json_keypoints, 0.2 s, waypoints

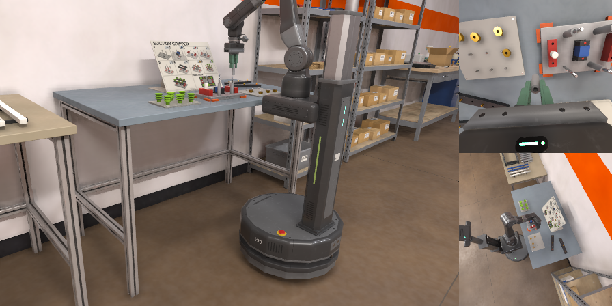R 446 55 1003, 0 -1 -100, 2 100 -1, 17. Base. Camera -880 1415 1153, 66 -68 -33, -70 -71 5
{"arm": {"points": [445.2, 55.8, 1122.6, 445.3, 36.4, 1002.8, 446.0, 73.3, 1002.5]}, "base": [0.0, 0.0, 0.000]}

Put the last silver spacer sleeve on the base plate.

{"arm": {"points": [449.3, 129.7, 1140.3, 449.4, 119.4, 1020.3, 449.8, 139.4, 1020.3]}, "base": [0.4, -0.2, 0.000]}
